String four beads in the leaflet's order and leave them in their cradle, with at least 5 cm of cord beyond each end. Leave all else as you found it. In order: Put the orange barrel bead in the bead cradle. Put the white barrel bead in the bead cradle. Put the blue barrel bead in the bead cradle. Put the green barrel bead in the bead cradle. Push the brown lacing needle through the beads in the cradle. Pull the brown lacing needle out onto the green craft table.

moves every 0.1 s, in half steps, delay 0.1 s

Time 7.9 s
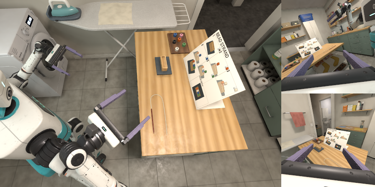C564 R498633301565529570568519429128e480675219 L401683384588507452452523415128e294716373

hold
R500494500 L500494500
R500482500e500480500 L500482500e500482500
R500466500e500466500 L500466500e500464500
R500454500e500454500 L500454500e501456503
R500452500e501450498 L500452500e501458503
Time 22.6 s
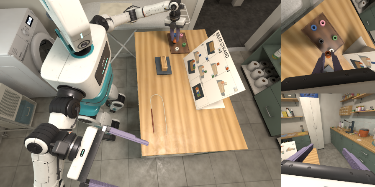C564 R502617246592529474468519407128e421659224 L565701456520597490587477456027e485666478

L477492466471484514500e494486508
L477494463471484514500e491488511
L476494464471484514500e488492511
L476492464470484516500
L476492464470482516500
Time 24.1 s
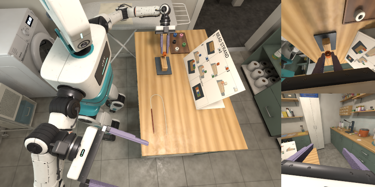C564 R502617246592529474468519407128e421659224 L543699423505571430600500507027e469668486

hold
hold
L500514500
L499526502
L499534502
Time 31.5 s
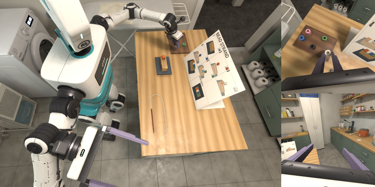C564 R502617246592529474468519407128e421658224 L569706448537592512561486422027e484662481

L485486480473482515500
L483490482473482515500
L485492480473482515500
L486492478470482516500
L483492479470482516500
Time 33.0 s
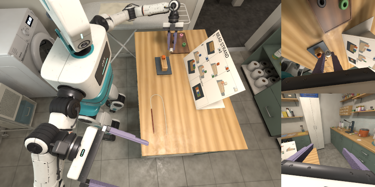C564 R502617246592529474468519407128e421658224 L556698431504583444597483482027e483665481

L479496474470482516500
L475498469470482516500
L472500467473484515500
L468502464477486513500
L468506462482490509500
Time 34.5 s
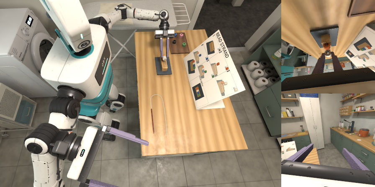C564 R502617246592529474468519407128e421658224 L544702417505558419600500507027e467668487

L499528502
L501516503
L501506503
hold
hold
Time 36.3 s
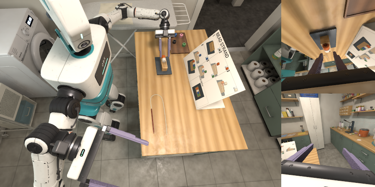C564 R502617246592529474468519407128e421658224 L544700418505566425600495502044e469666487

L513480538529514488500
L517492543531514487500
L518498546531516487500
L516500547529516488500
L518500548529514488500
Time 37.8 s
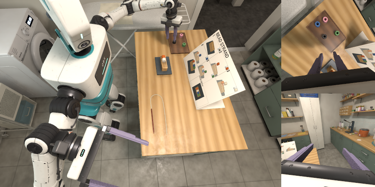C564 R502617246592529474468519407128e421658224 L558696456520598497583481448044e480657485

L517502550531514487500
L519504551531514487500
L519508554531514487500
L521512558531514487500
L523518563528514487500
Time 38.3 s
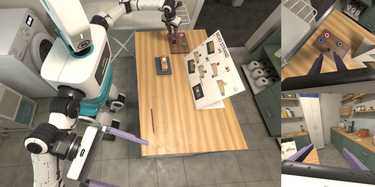C564 R502617246592529474468519407128e421658224 L563697470532592521573490433044e476655487

L523524563525512488500
L521526558521510490500
L518522546514508493500
L510516531509504497500
L505508518507502497500
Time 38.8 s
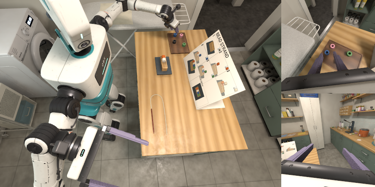C564 R502617246592529474468519407128e421658224 L569703486544582536565499424044e470653490

hold
hold
hold
L502510501
L503520502
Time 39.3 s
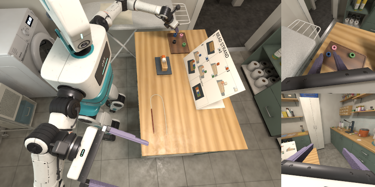C564 R502617246592529474468519407128e421658224 L570704488545581538564500423044e470653490

L505536503
L507548504500498500500
L507548504
L505542503
L502528501
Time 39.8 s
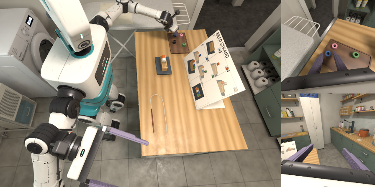C564 R502617246592529474468519407128e421658224 L571714489545581538565500424044e471656489

L502516501
L502508501
hold
hold
hold
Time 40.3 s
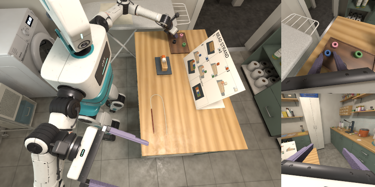C564 R502617246592529474468519407128e421658224 L572719490545581538565500424044e471658489

L500500500497500501479
hold
L500498500500500500500
hold
hold
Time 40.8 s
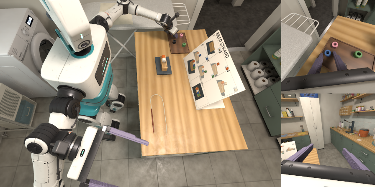C564 R502617246592529474468519407128e421658224 L572719490545581537564500424039e471658489

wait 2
L500500500500500500495
L500494500
L500482500496498502500
L499466497488494504500
L497450491480490508500
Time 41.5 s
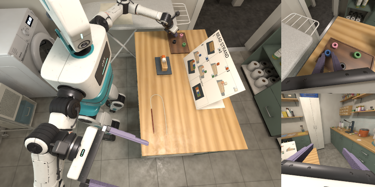C564 R502617246592529474468519407128e421658224 L572716489543583536565498424027e471657489

L492448480475488512500
L489458466472486513500
L487472455471486512500
L482482447469486513500
L481488446471486514500
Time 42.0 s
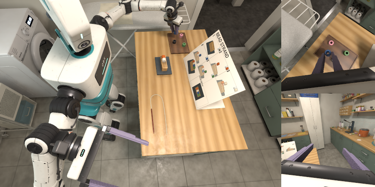C564 R502617246592529474468519407128e421658224 L569705481531593517575487435027e476656487

L482492444471486514500
L480492443469484513500
L480492443469484513500
L481490446471486512500
L482492444471486512500
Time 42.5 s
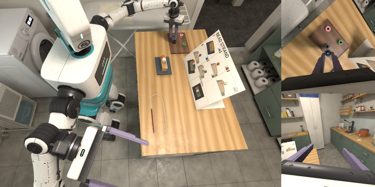C564 R502617246592529474468519407128e421658224 L564702465518598493585481451027e481658484

L480492443469486513500
L479492445469486513500
L481492446469486513500
L482492444469486513500
L482492444469486513500
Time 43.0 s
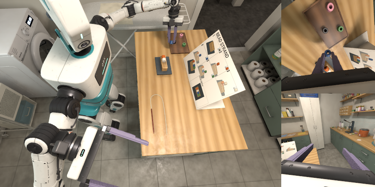C564 R502617246592529474468519407128e421658224 L558700450509594467593481470027e482660483

L482492444469486513500
L481492446469486513500
L479492445471486512500
L480492443471484512500
L480494443469486513500
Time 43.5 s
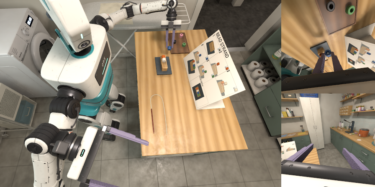C564 R502617246592529474468519407128e421658224 L553697434505582442598486488027e479663484

L480496441469486513500
L479498435471486512500
L476502436473488511500
L478508439477490509500
L484508453484492506500
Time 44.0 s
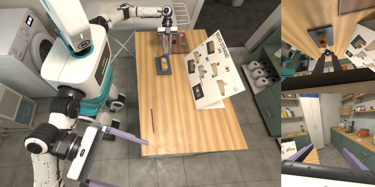C564 R502617246592529474468519407128e421658224 L546697417505564423600497504027e472667486

L488506468489496505500
L494502484494498501500
hold
L498500499
hold
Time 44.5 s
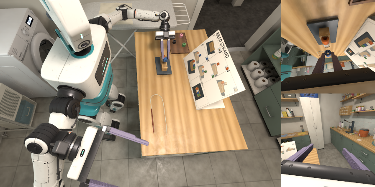C564 R502617246592529474468519407128e421658224 L544698411506559419600500507027e469668486

L500500500
L500506500
L500518500
L502530501
L502536501499500502500
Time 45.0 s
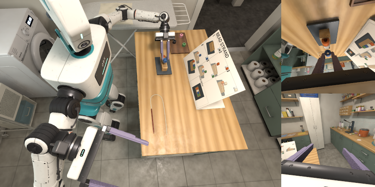C564 R502617246592529474468519407128e421658224 L544701410506559419600500507027e469669486

L501532503
L499522504
L499512504503500499500
hold
hold
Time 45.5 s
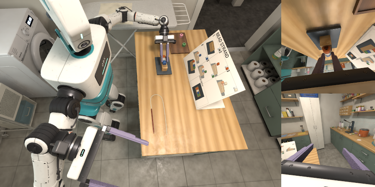C564 R502617246592529474468519407128e421658224 L544707411506559419600500507027e468671485

hold
L500502500500500500517
hold
hold
L500500500
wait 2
L500492500501502498500
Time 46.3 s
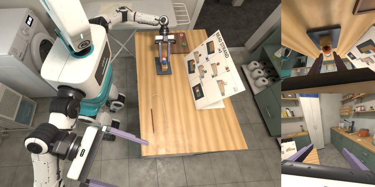C564 R502617246592529474468519407128e421658224 L544707411506559419600500507044e468671485

L500480500504504498500
L502468501511506495500
L504454505519510489500
L511454512526514486500
L515466520528516487500
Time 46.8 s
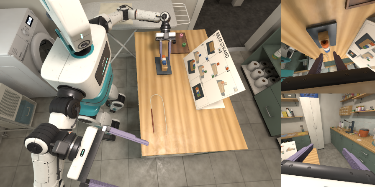C564 R502617246592529474468519407128e421658224 L545700412505565424600495502044e471668486

L522480524528518487500
L524490528529518486500
L525498531530516484500
L525500531530516484500
L527500532527518485500
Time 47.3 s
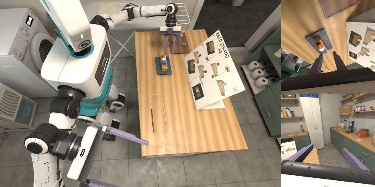C564 R502617246592529474468519407128e421658224 L551695419504583445597483482044e482664482

L528502533529518486500
L527502532529516486500
L527502532530516484500
L527502532530516484500
L527502532528516483500
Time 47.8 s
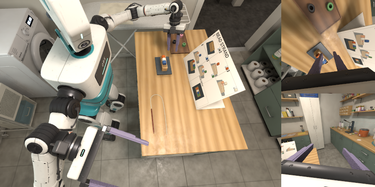C564 R502617246592529474468519407128e421658224 L558695428510594469589478461044e489661478

L525502534529516486500
L525500534529516486500
L527500532530518484500
L527502532530518484500
L528502533527516485500
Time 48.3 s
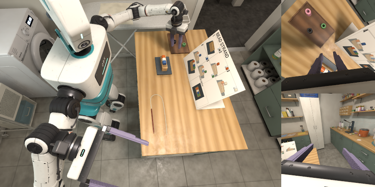C564 R502617246592529474468519407128e421658224 L565696437521598493578479441044e491659476

L527504535527516485500
L528506538530516484500
L531506540530518484500
L533510541529518486500
L536518546527516485500
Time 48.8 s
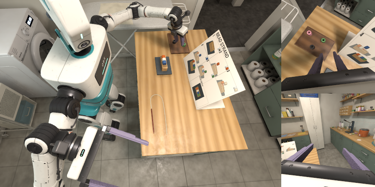C564 R502617246592529474468519407128e421658224 L573697448536592515564488424044e490658477

L538522547524514485500
L538526547519512489500
L531524540516508491500
L521518526511506495500
L510510514505504496500
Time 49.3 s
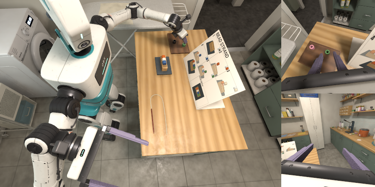C564 R502617246592529474468519407128e421658224 L583703460549582529553499415044e487660479

L504504505
hold
hold
L502508501
L503518502
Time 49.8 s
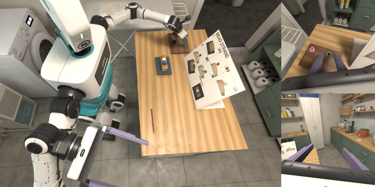C564 R502617246592529474468519407128e421658224 L585704462551581530551500414044e487660480

L506534502
L508546503
L507548504
L503540502
L502530501
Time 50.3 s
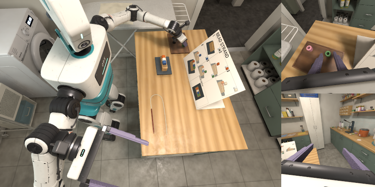C564 R502617246592529474468519407128e421658224 L587715463550581530551500414044e487663479

L502518501
hold
hold
hold
L500500500502498501479
hold
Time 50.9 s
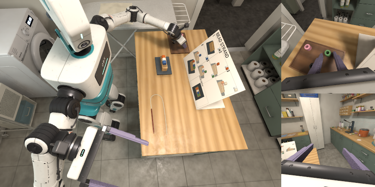C564 R502617246592529474468519407128e421658224 L587718463551581530551500414044e487664478

L500500500500500500500
L500500500
hold
hold
L500494500497500501500
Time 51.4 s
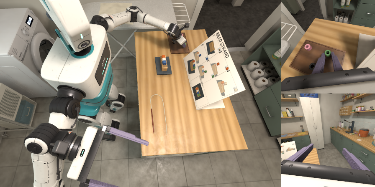C564 R502617246592529474468519407128e421658224 L587718463550581531552500415027e487665478

L500480500493498503495
L499464497488492507500
L496450492482488509500
L490448483477486513500
L482458476473484515500
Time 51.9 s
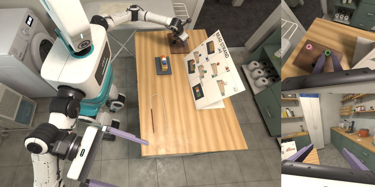C564 R502617246592529474468519407128e421658224 L586711462545586525556495418027e489662477

L478472468471484514500
L474484463471484514500
L473488461473482515500
L472490459472482517500
L471492461470484516500
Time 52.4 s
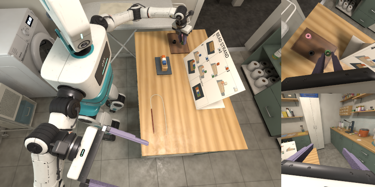C564 R502617246592529474468519407128e421658224 L580704453529595507570483431027e493660475

L471492461471484514500
L472492462473482515500
L473492461470482516500
L472492459470484516500
L471492461471484514500
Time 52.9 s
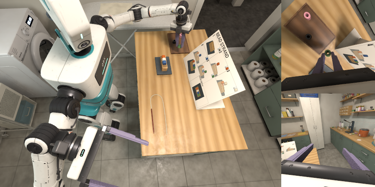C564 R502617246592529474468519407128e421658224 L572701442516597483583478450027e494661474

L472492462471484514500
L472492462470484516500
L472492462472484517500
L472492462473484515500
L471492461471484514500
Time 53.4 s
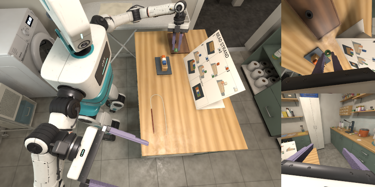C564 R502617246592529474468519407128e421658224 L564699431506591458593480470027e491663475

L471492461470482516500
L471494461470482516500
L469494457471484514500
L466496453471484514500
L463500451471484514500
